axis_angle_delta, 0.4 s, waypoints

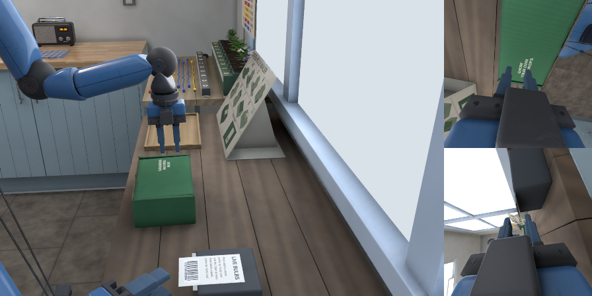R 507 -324 936, 78 63 0, 0 0 -100, 30. L 530 133 993, 3 0 -100, -100 0 -3, 28. Base. Camera 547 -899 1447, 11 91 -41, 99 -12 -1

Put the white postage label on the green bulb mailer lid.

right position: 3.2 2.5 0.0; rotation: 0.02 0.01 1.00 0.8
left position: 0.0 0.0 0.0
base: 0.0 0.0 0.0
